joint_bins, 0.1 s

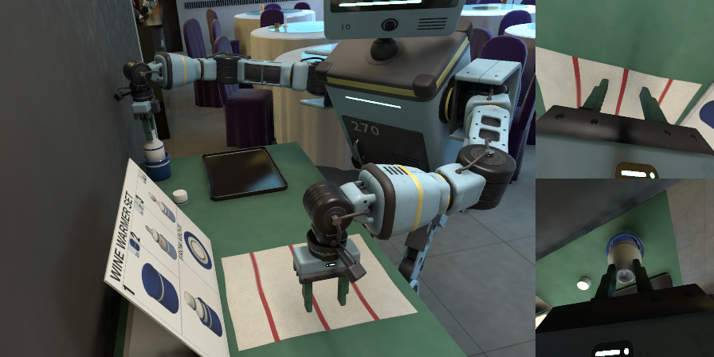R joints 130 67 -93 59 -90 98 -144, 521 -619 158, -1 0 -100, -70 -72 1, 29. L joints 112 25 -80 59 80 -91 90, 658 219 59, 1 -1 -100, 84 -54 1, 56. Torso joints 369. Base. Camera 1119 570 621, -61 -65 -46, -71 71 -6

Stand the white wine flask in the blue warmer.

124 129 128 129 129 124 128 54 128 128 128 128 128 128 128 129 128 128 128 128
